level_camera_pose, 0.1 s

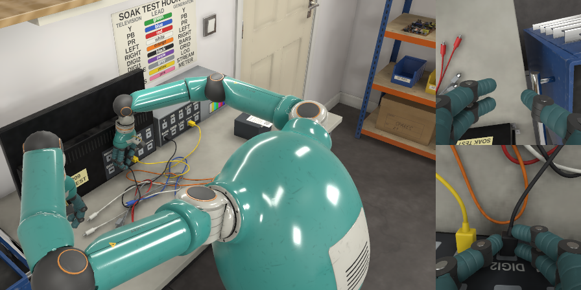R -315 889 1154, -12 99 3, -49 -3 -87, 9, tips 0 -14 145, 12 12 145, -12 13 146. L -357 716 698, -7 99 10, -80 1 -60, 26, tips 0 22 146, 12 -21 147, -12 -21 147. Base. Camera 1785, 0 57 82, 100 -1 0
R421722539488599503451497413009t500500500i500500500m500500500 L411679425493599510420501440026t500500500i500500500m500500500 B500500500

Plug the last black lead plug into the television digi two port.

R421722538488599503451497413005t500498499i500504500m500503499
